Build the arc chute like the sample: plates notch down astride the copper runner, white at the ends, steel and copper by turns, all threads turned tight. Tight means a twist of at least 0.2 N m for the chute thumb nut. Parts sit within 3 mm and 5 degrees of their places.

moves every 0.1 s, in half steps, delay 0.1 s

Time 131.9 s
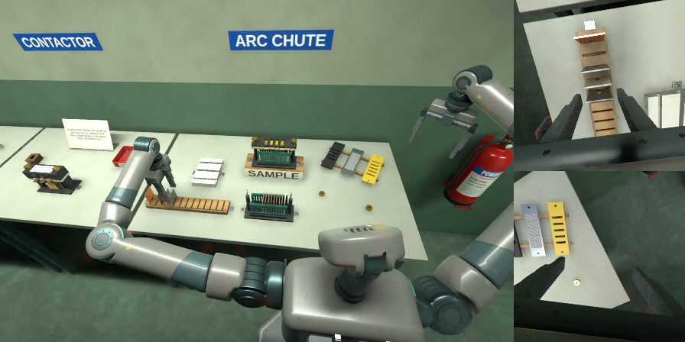C547 R653668420500600500573500432128e682628344 L394715412500600500513500599066e384668330

hold
L500498498500500500477
hold
hold
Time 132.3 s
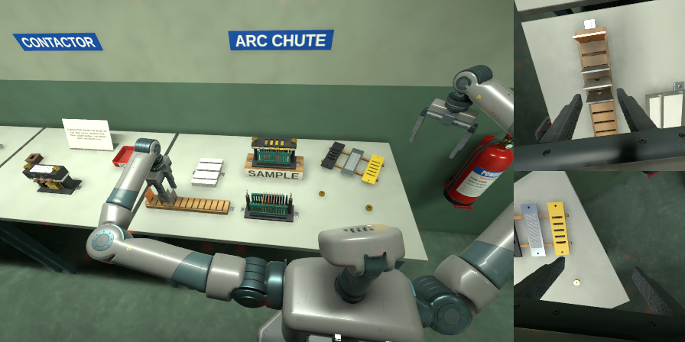C547 R653668419500600500573500432128e682628344 L394715412500600500513500599050e384668330

hold
L503496496
L503486496
L503476496500500500490
L500468498
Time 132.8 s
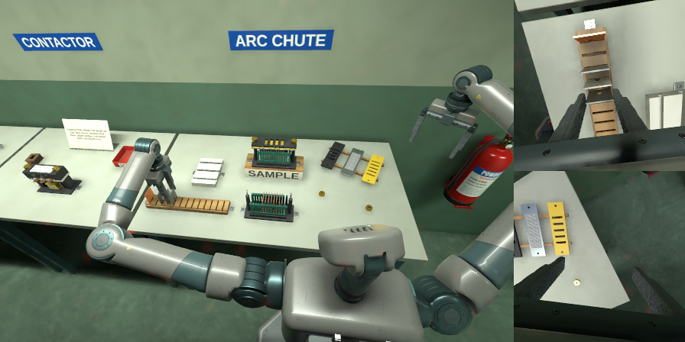C547 R653668420500600500573500432128e682628344 L394714412500600500513500599050e384667330

L502462498
L505450497e509466509
L513436496e511460510
L540422492e515446508
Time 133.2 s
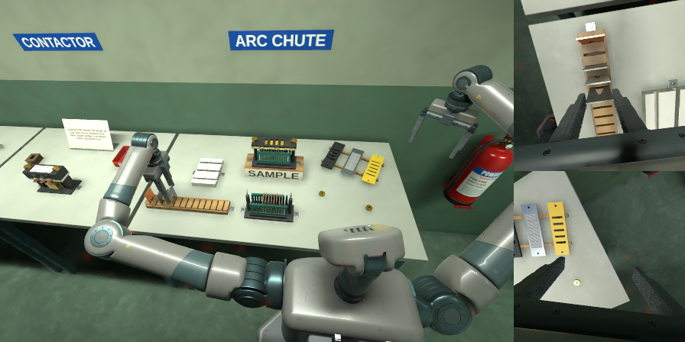C547 R653668420500600500573500432128e682628344 L395706412500600500513500599050e385662331

L570416488e522418501
L601428484e529400494
L618446480e531406496
L626460478
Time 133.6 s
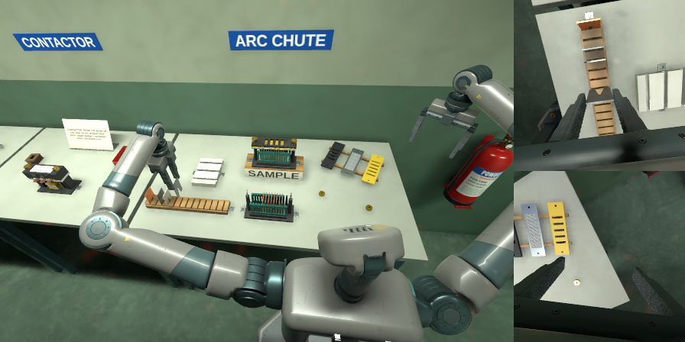C547 R653668419500600500573500432128e682628344 L410694411499600500513500599050e390647330

L630466478
L630466478
L632466478
L632464478
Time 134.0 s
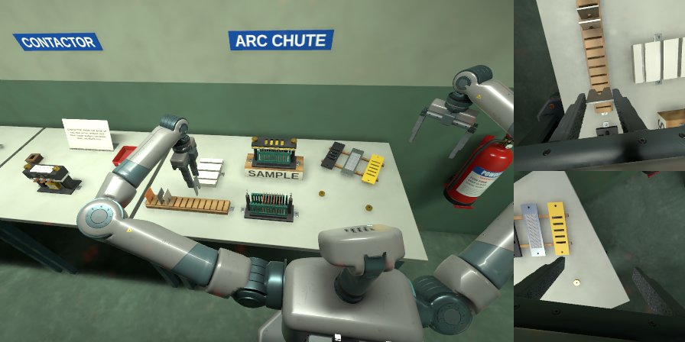C547 R653668420500600500573500432128e681628344 L432688407499600500513500599050e396635332

L632466478
L632466478
L632466478
L632466478e564436535
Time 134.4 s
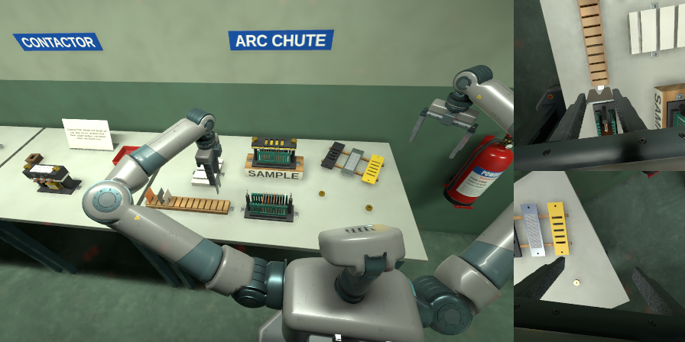C547 R653668419500600500573500432128e681628344 L456682404499600500513500599050e406621336

L632466478e568440536
L632470478
L628480480e571450542
L616512482e555474554
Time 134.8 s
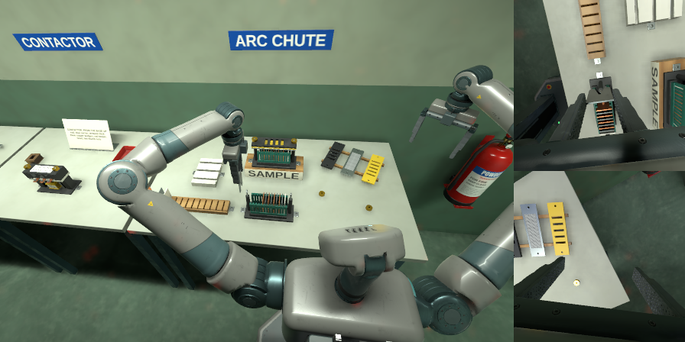C547 R653668419500600500573500432128e681628344 L479677401499600500513500599050e418610341

L593548485e535500564
L558572490e514518557
L527576496
L508562497
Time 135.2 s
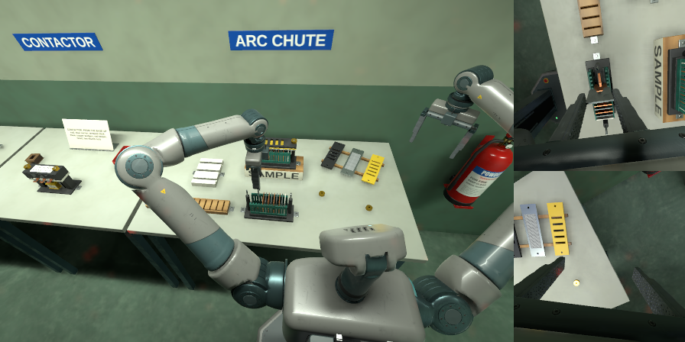C547 R653668420500600500573500432128e682628344 L492687399499600500513500599050e422611350

L500542498
L500520498
L500508498
hold
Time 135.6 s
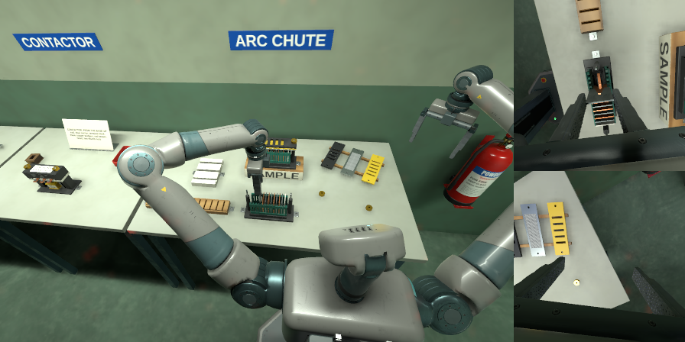C547 R653668419500600500573500432128e682628344 L492693399500600500513500599050e422613352

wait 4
L498498498
hold
hold
L496500497
L496502497
L496510497
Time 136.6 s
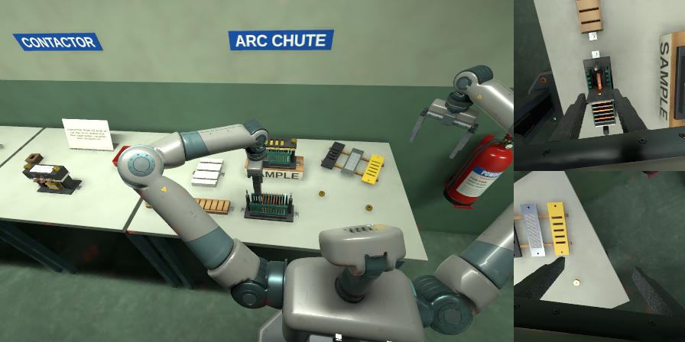C547 R653668419500600500573500432128e682628344 L491693399500600500513500599050e421613352

L498516498
L500514498
hold
hold
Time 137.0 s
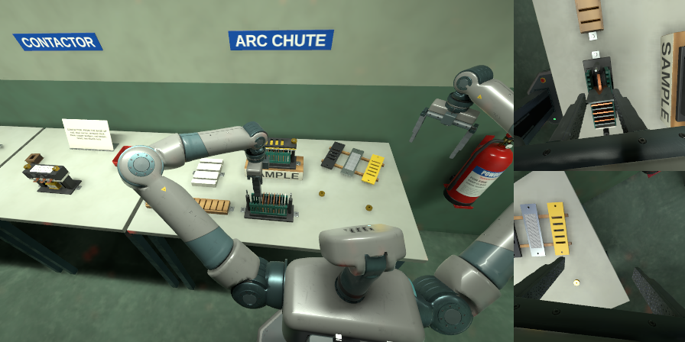C547 R653668419500600500573500432128e682628344 L491696399500600500513500599050e421614353

hold
L498524498
L500550498
L500568498
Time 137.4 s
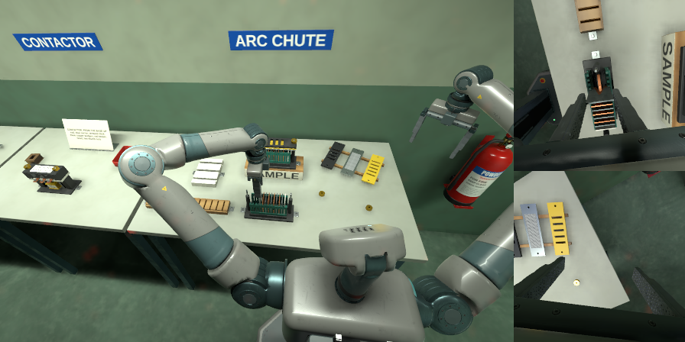C547 R653668419500600500573500432128e682628344 L491700399500600500513500599050e421615354

L500566498
L498548498
L498530498
hold
